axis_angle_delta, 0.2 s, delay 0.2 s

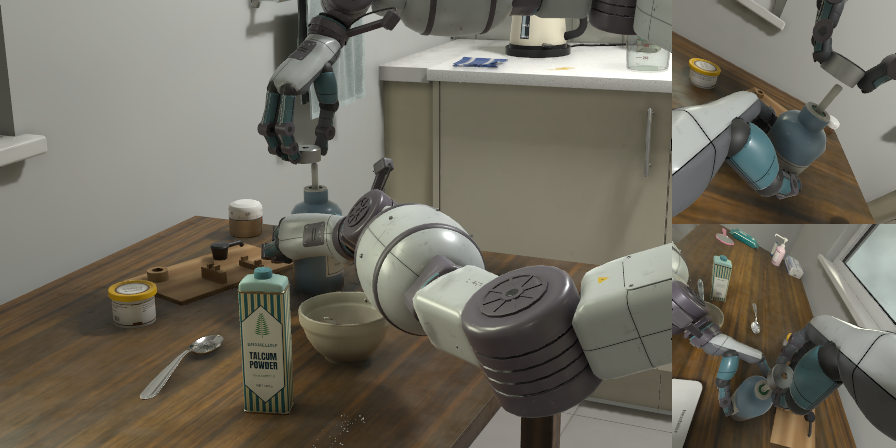R 749 -555 228, -2 0 -100, 79 61 -1, 37, tips 21 29 153, 34 87 154, 8 86 154. L 735 -549 68, -11 -86 -49, -99 12 1, 73, tips 21 -12 153, 29 -104 155, 6 -106 154. Base. Camera 731 1072 585, -2 -96 -28, -100 2 -3

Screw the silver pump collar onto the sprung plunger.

right position: -1.3 0.1 -1.9; rotation: -0.97 -0.09 0.25 0.2; gripper: 2.2; thumb: 0.2 2.8 -0.8; index: -0.2 -1.5 -0.4; middle: 0.0 -1.3 -0.4
left position: 0.0 0.0 0.0; rotation: 0.05 1.00 -0.07 0.1; gripper: 5.9; thumb: 0.2 -1.8 -0.1; index: 0.0 1.0 0.0; middle: 0.0 0.8 -0.1
base: 0.0 0.0 0.0
